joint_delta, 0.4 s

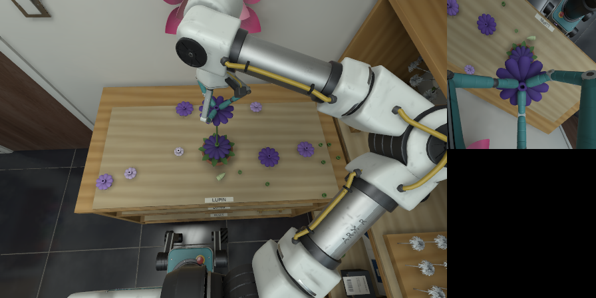R joints 138 43 -99 113 124 -96 -27, 511 -151 1081, 0 0 -100, -11 99 0, 13, tips 0 -12 167, 12 7 167, -10 6 167. Torso joints 243. Base. Camera 175 -148 1587, 40 -3 -91, -4 -100 2

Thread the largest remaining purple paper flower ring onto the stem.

R491504497512490510505487t500501500i496498498m501499499
